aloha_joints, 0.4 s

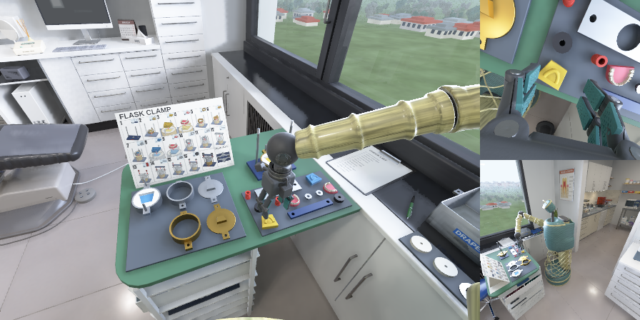R joints 119 46 53 129 -83 -65 -126, 564 -157 91, 1 1 -100, 37 -93 -1, 69. Torso joints 544. Base. Head -5 40. Camera 135 -9 657, 76 -7 -64, -9 -100 0
[2.080, 0.799, 0.922, 2.251, -1.457, -1.143, -2.204, 0.61, 0.544, 0.000, 0.000, 0.000, -0.091, 0.700]

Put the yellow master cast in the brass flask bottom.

[2.021, 0.758, 0.897, 2.265, -1.539, -1.091, -2.026, 0.61, 0.544, 0.000, 0.000, 0.000, -0.093, 0.700]
